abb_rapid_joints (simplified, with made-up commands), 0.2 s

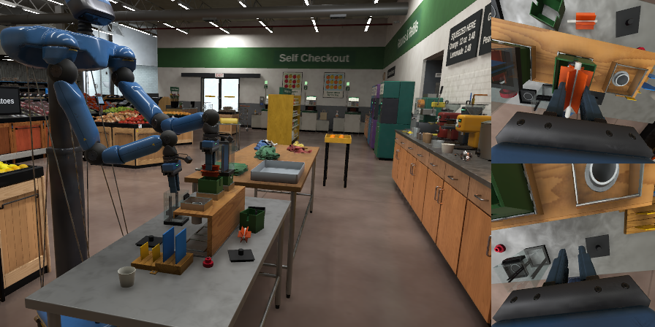R joints -15 14 96 1 -104 -168, 526 -93 227, 10 4 -99, 5 -100 -4, 23. L joints -20 47 58 0 -105 -159, 652 8 319, 0 -1 -100, 2 -100 1, 30. Torso joints 773. Base. Camera 1231 -1535 634, -26 95 -18, 96 26 3
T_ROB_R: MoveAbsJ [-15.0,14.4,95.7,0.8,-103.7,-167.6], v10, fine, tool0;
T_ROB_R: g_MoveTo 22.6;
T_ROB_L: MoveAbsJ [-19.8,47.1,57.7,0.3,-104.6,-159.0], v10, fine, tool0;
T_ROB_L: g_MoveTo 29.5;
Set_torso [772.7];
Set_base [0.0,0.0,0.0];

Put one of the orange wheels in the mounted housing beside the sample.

T_ROB_L: MoveAbsJ [-19.9,47.1,56.7,-0.1,-104.3,-159.0], v30, fine, tool0;
T_ROB_L: g_MoveTo 0.0;
Set_base [0.0,-0.1,0.0];
